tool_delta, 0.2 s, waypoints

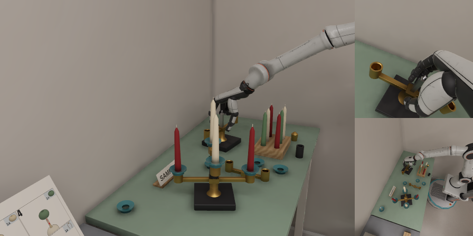R 182 535 1341, -14 99 -9, -77 -5 64, 41, tips 21 36 176, 34 98 178, 9 99 178, -14 57 91, -31 55 82. Base. Camera 627, -1 34 94, 100 3 0

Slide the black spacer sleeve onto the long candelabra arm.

R500500498500500500502t500498500i500501500m500501500r500500503l501500502 B500500500
